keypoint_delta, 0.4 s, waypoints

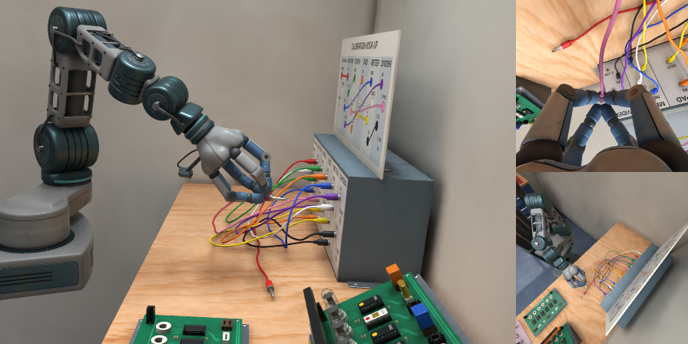R 28 261 944, 76 65 0, 58 -67 46, 8, tips 0 -19 156, 17 0 155, 0 8 152, -10 0 152. Base. Camera 447, 1 23 97, 100 -6 0

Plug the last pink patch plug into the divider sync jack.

R583526494503494549489503545t500516492i477500486m500485490r516500490 B500500500
